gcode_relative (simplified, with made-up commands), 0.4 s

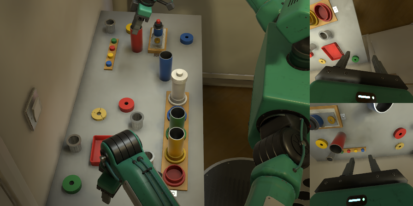R 614 -272 203, 33 10 -94, -29 96 0, 44. L 474 399 210, 17 -4 -99, 25 97 0, 71. Camera 267 815 1085, 15 -63 -76, -97 -24 1

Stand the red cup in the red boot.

T1 G91 G1 X1.0 Y-4.0 Z4.5 A0.0 B0.1 C-0.5 S44.2
T2 G91 G1 X-0.2 Y-0.1 Z0.1
